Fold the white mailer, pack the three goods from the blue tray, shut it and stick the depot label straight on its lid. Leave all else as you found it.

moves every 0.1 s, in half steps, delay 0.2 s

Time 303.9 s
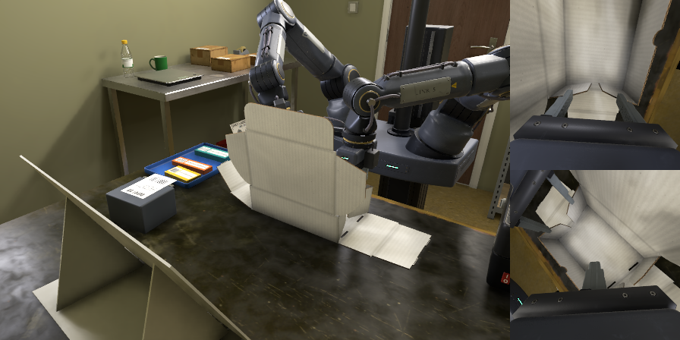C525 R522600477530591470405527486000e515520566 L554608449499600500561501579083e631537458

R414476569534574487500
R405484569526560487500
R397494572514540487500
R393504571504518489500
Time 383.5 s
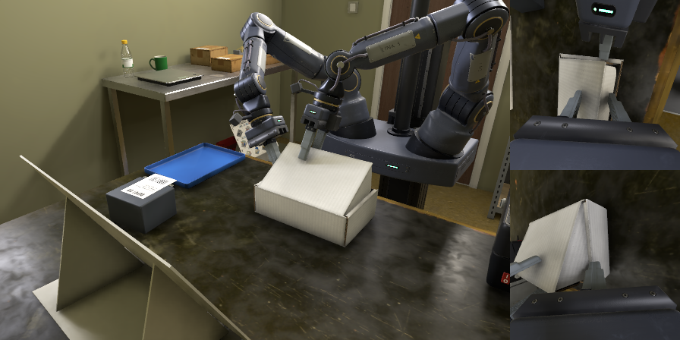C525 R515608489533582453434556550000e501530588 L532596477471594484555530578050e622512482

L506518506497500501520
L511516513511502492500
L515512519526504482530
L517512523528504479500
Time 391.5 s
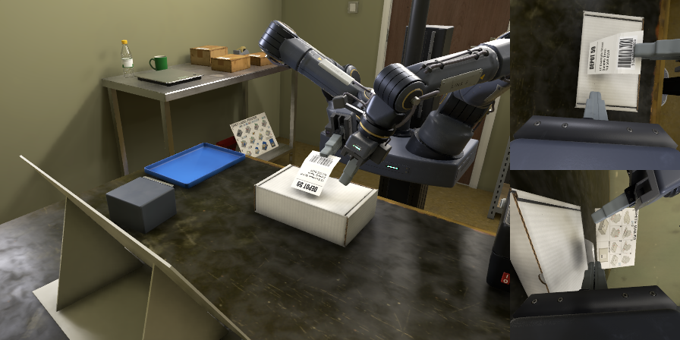C525 R539590467442534426479406473000e516533548 L547594442470593523561500579000e635530461

R501514503 L485506508
R503530506 L469514515
R506538510 L455514523
R509538512496498503500 L450512534
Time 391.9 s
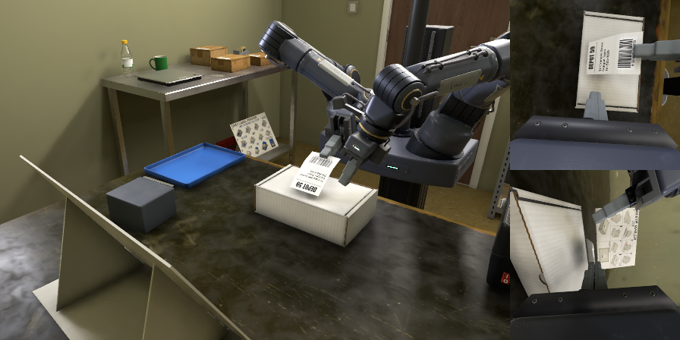C525 R539591467442534426479406473000e516534548 L546595442470593523561500579000e634530461

R508534514 L448514540
R508532514496500503500e501532478 L454518539
R508526511496500503500e499532481 L462524532
R508524511496500503500e503528481 L470532525
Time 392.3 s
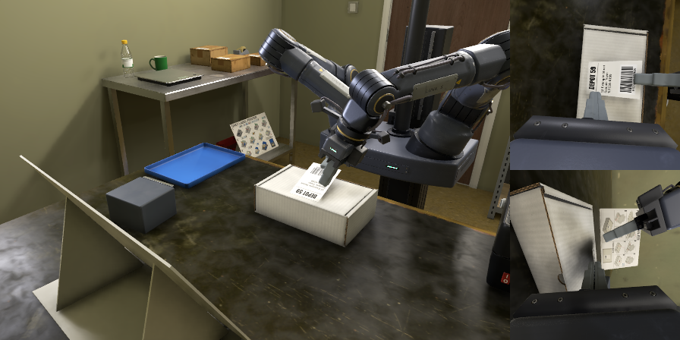C525 R541599469442532425480405474000e516539544 L536598448471593523561500579000e626533462

R505514507496500503500 L485532515
L493528508
L498520504
R502498501500500500513 L501512503
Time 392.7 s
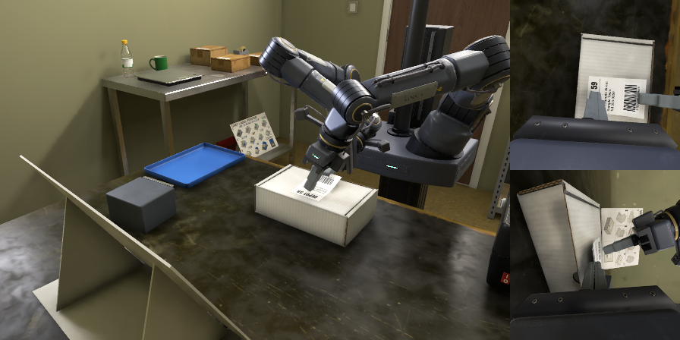C525 R542604470441529424482404477000e516544540 L529605454471593523561500579000e621535462

R501498503 L501508503
R501496503 L501508503500502500500
hold
hold
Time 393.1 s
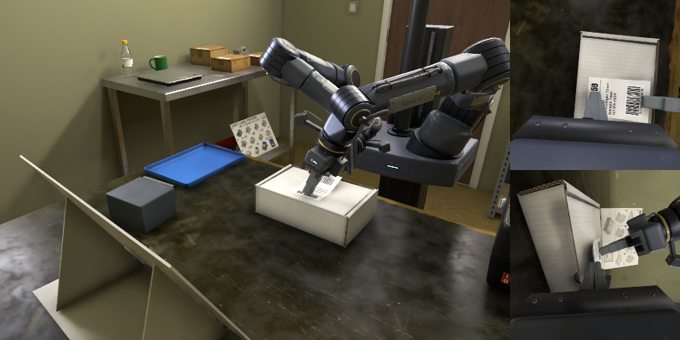C525 R542604470441529424482404477000e517544540 L529607454470593523561500579000e620536462

hold
hold
hold
hold
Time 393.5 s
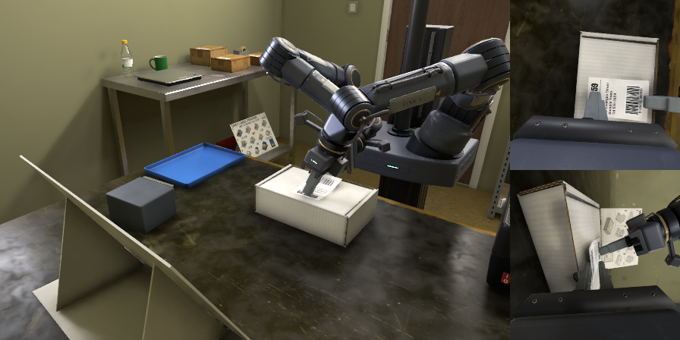C525 R542604470441529424482404477013e517544540 L529607454470593523562500579000e620536462

hold
hold
R499498502
hold
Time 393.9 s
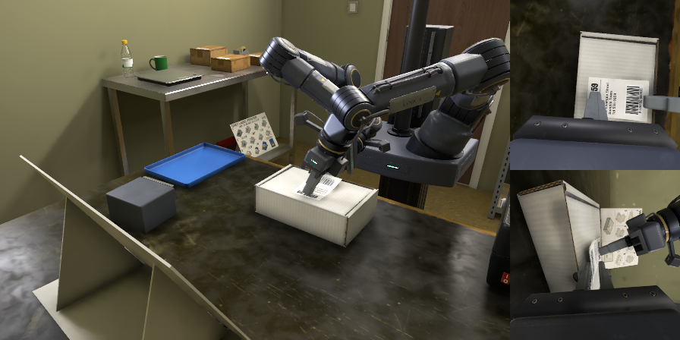C525 R542604470441529424482404477013e517544540 L529607454470593523562500579000e620536462

hold
hold
R513492518501500498500e514480499
R527488538503500499500e527464496
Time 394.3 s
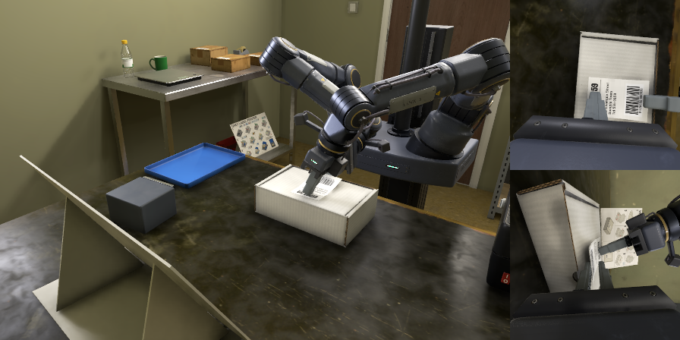C525 R542604470441529424482404477013e516544540 L529607454470593523562500579000e620536462

R537494550504500497500e533466490
R535512549505500496500e535474485
R526536537505500496500e537492474
R513554518504502497500e534508466 L504508505
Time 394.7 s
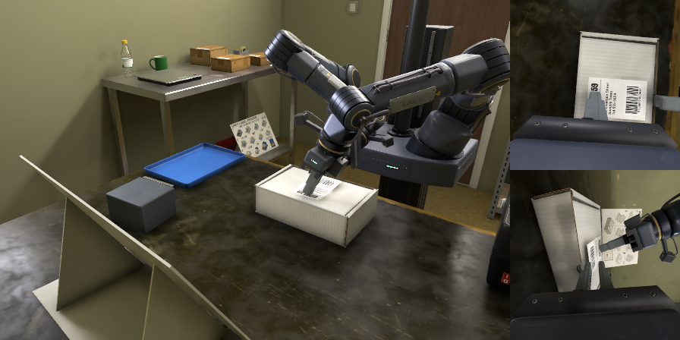C525 R546603476442531425481405475013e521538539 L529607454470593523562500579000e620537462

R498554499e522520471 L512506516
R491540488 L522506530
R491522491 L532508542
L535508549
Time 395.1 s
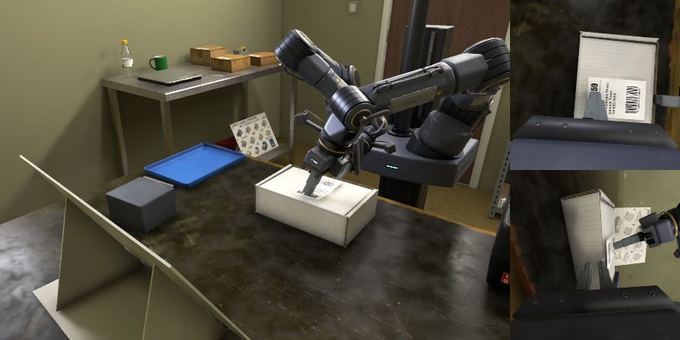C525 R549612480442534426479406473013e527539533 L530607454470593523561501579000e621536462

L539508553
R498500499 L540508556
L539508553
L535506549
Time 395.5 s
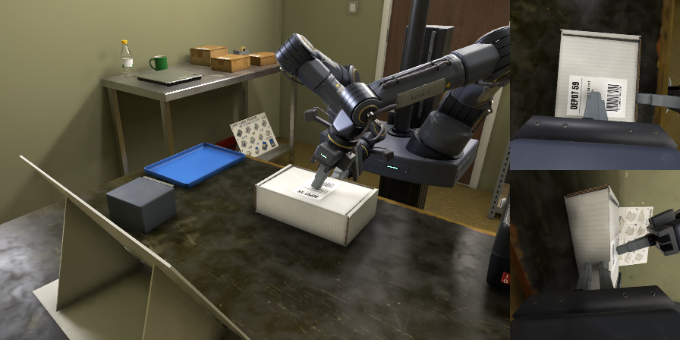C525 R549615479442534426479406473013e527541532 L536607463470593522561501579000e628530463

L522506530
R498494504500500500517 L513500518501500498512
R504476527 L510470507
R504454552500500500537e502452526 L514438499501500498532
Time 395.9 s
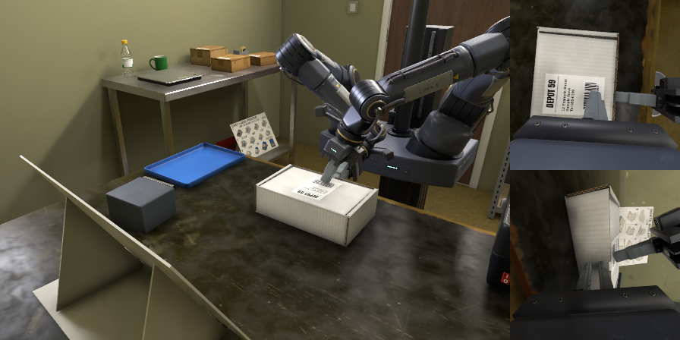C525 R549615479442534426479406473013e527541532 L542607470469593522561501579000e633525465

R489438562e491430550 L527426483
R466430554500500500537 L544438469500500500536e546484503
R453430549 L553450461
R455432546 L556452460500500500526
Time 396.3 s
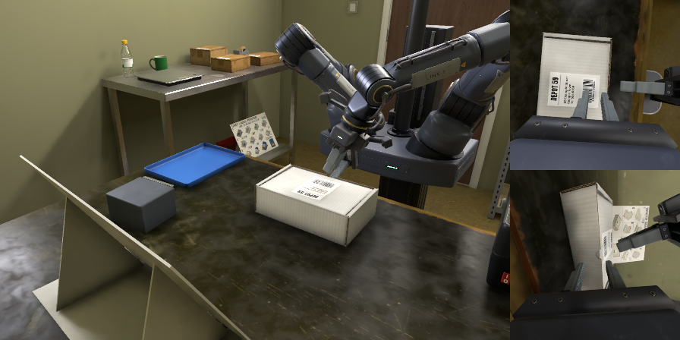C525 R549609486442534426479406473040e527532538 L545600470470593523561500579022e637520467

R472458530 L555454462
R491484513 L551458464
L531474476
L514488492
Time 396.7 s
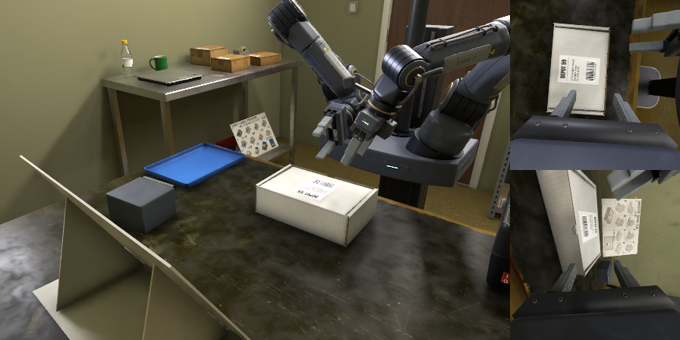C525 R540594496442534426479406473070e523518557 L557588461470593522561501579070e648517469

hold
hold
hold
hold
